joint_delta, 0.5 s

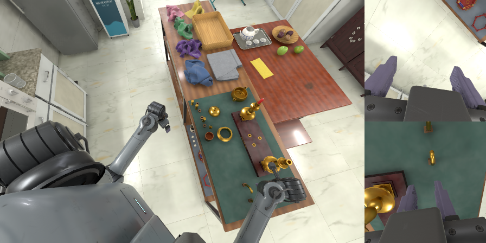R joints 8 6 -10 90 46 -100 81, 464 -277 192, 0 0 -100, -89 46 0, 32. L joints -17 -5 16 111 5 -94 -21, 318 337 164, 0 0 -100, 0 -100 0, 94. Torso joints 670. Base. Camera 199 40 977, 25 26 -93, 72 -70 0

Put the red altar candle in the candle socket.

R402456646551310560147500 L500500500500500500500500 B500500500
